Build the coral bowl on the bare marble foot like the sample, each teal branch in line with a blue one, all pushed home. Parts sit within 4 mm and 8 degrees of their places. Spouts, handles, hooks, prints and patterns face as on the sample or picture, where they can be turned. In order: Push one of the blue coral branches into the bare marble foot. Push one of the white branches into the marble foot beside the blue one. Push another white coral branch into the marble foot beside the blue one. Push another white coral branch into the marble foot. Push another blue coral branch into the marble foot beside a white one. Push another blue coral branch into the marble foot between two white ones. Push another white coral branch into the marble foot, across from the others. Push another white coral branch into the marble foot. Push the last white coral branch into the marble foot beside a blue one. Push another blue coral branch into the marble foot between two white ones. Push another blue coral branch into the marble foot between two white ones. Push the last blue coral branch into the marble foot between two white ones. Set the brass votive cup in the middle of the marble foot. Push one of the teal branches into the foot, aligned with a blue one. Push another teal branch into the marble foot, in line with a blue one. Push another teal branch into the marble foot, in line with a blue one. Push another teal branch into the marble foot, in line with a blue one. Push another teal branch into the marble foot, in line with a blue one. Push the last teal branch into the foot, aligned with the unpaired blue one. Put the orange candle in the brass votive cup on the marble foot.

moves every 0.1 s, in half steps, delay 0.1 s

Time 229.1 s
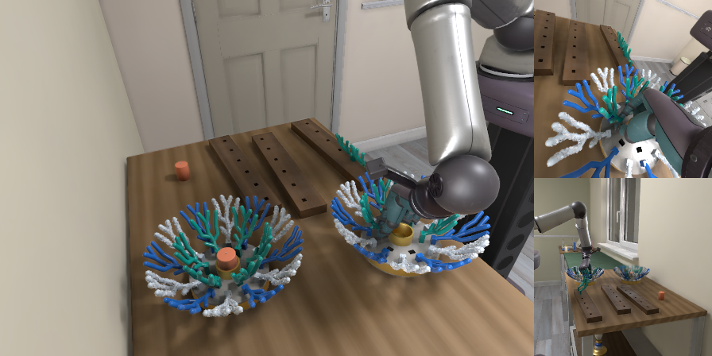C534 R547614373471596507529501596000t516536624i516558625m507545563r490543556l478542551e558504404

R502500502i500502500
hold
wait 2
R502492502
R502480502t500497500i499504500m500500502r500499501l500499501
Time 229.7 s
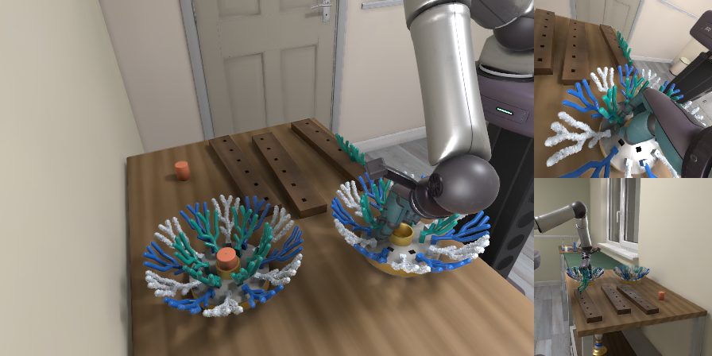C534 R547614373472596507529501596004t516534624i516560625m507545563r490543556l478542551e558504404

R502458502t499496500m500501504r500499502l501498504
R500436504t499496500i499504500m500499505r500498506l500499503
R500410506t500497501m499498507r500499504l501498506
R500390512500498500500t500498501i500501500m499499505r500497504l500500503
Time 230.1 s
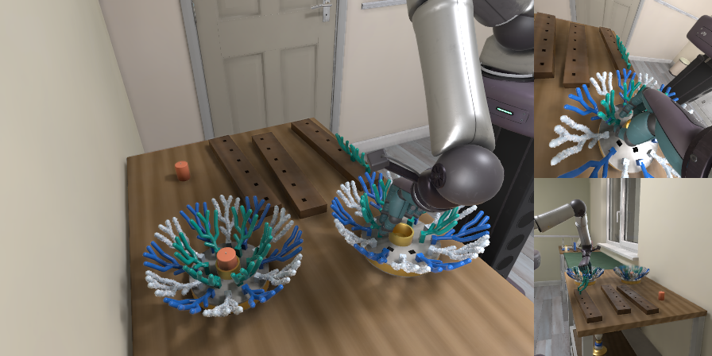C534 R548608373472596507529501596010t515530624i515564625m507545567r490541560l478541554e560498406

R503386532500492498500r500499505l500500503
R506394558500486498500m500500502l500500502
R509420592500476498500m500500502e532416589
R509446622502468498500m500500502l501499502
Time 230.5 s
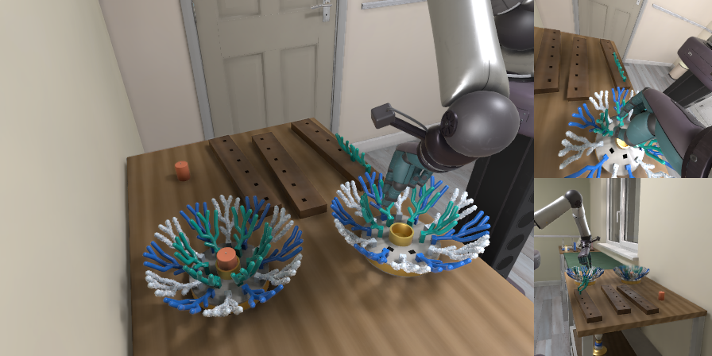C534 R548591378472596505524502597011t515528625i515565625m506544571r490540565l478540558e565484417

R510470648502458496500m500500502
R510486662502452494500r500500501
R513498668502448494500
R515506668502446494500m500500501
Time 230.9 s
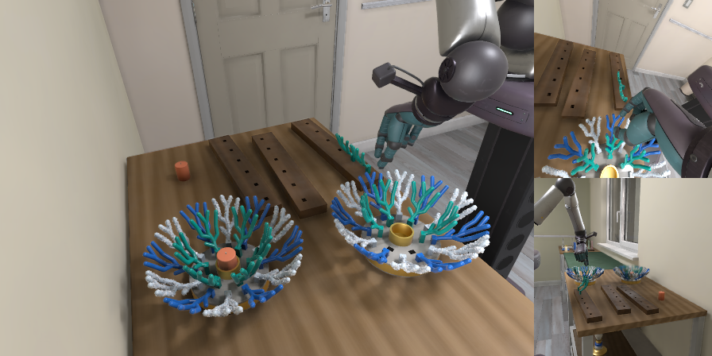C534 R549586400473596499502501600011t515528625i515565625m506544573r490540566l479539559e573472434

R514520660502450496500
R514532652504454496500
R512550636504464496500e520492561
R511562622502472496500e489512554
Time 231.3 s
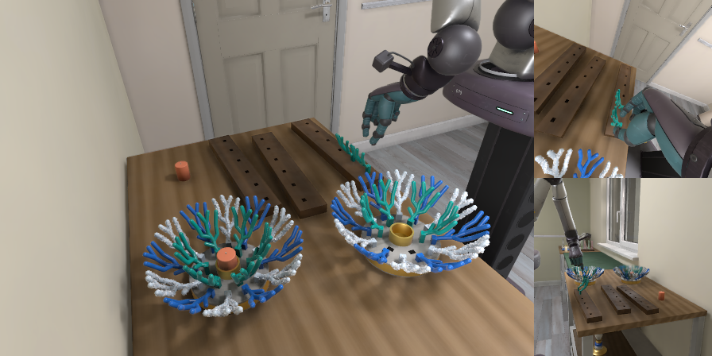C534 R550589424476597494475500597011t515528625i515565625m506544574r490540566l479539560e582465447

R513566606502480498500e467528549
R512562588500486498500
R510550568500490500500
R505536548500494500500
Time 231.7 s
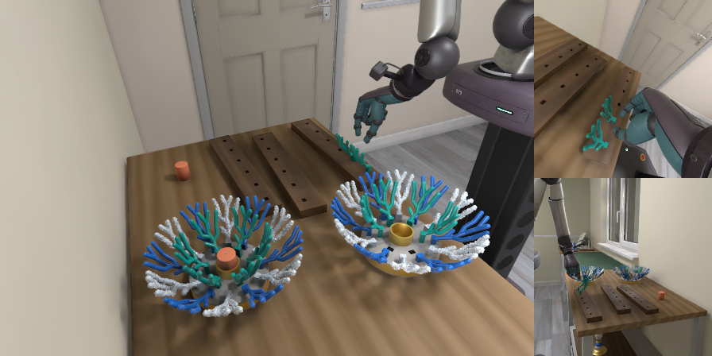C534 R552599440479597492464500593011t515528625i515565625m506544574r490540566l479539560e577470454

R503522528
R502510514
hold
hold
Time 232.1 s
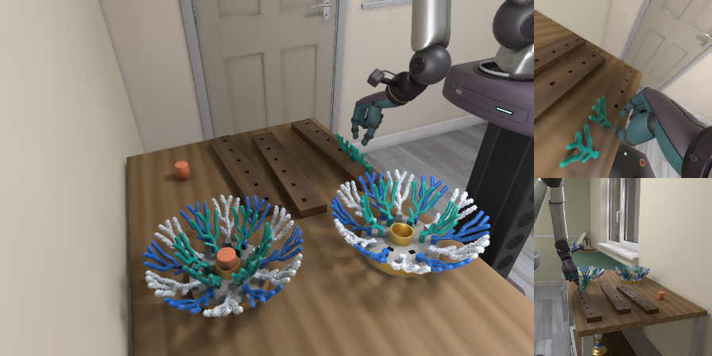C534 R552603445479597491462500593011t515528625i515565625m506544574r490540566l479539560e575472456

R502500502
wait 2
R498506498
R494514498
R488526494
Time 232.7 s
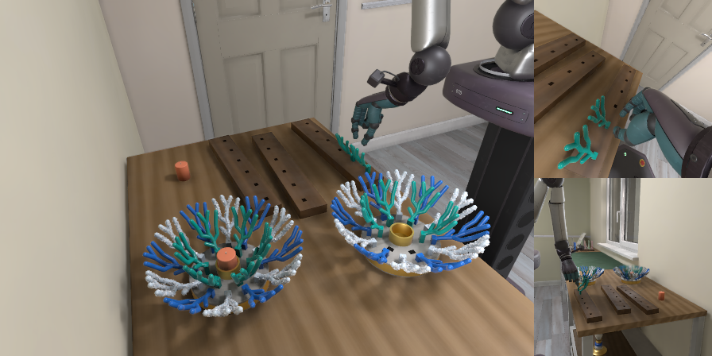C534 R552603445479597492462500593011t515528625i515565625m506544574r490540566l479539560e573473456

R484538492
R484544492
R488546494t500506500i500496500
R494538498
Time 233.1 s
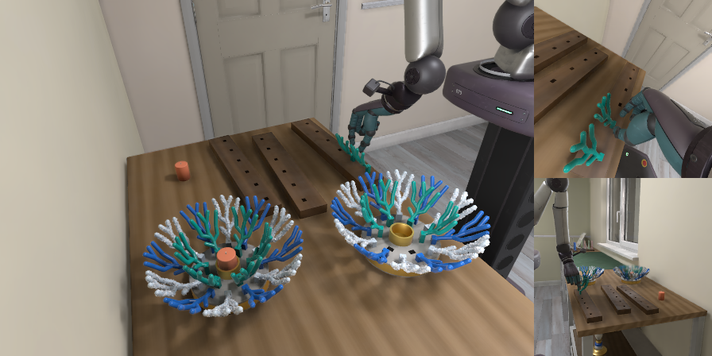C534 R549609444479597492462500593011t515529625i515565625m506544574r490540566l479539560e566479456

R498528500500498500500i500495500
Rt500505500i501495500
Rt500505500i501495500
R502502500t500501500i501495500
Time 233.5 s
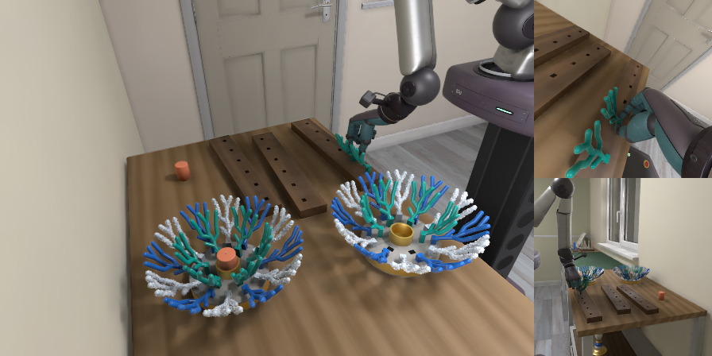C534 R549613444479597491462500592002t515535625i516559626m506544574r490540566l479539560e563483456

Rt500503499i500497499
Rt500509497i501493497m500500498r500500498l500500499
Rt501515495i502488495m500500497r500500497l500500497
Rt501516494i502487495l501500497
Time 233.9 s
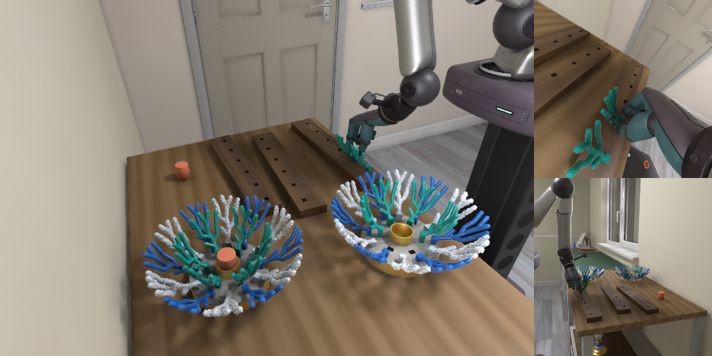C534 R549614444479597491462500592000t515536625i516558625m506544573r490540565l479539559e563483455

R502494502m500500497r500500497
R502486502t501514495i502487495m500500497r500500497l501501498
R502472502m500500497l500500498
R502458500m500500497r500500497l500500498
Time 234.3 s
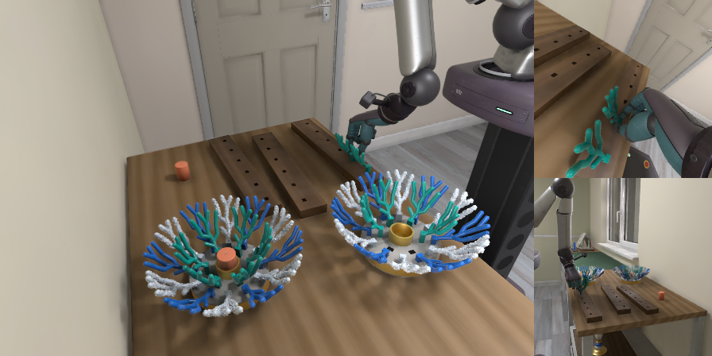C534 R549613444479597491462500592000t515537624i516558625m506544570r491540562l479540556e564482455

R502442492500498500500m500500497l500500498e558440500
R503428480500492500500m500500497r500500497l500501498e576428496
R505414460500484500500e592418485
R508406438498474502500m500500497r499501498l500501498
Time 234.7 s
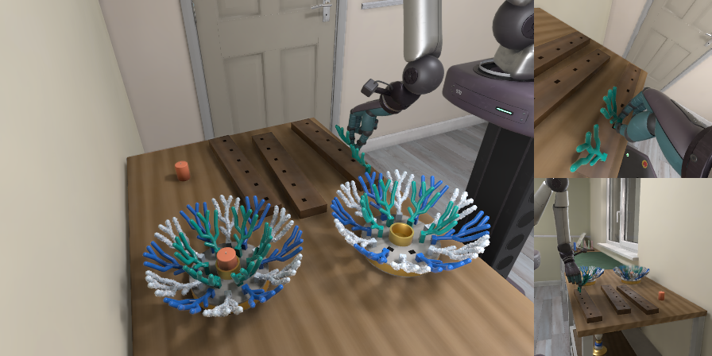C534 R549604442480597491460500592000t515537624i516558625m507544566r491540559l479540553e575471455

R512398414498464502500
R515398394498454504500
R517408381498444504500m500501498r500501499l500501499
R517424375498434504500
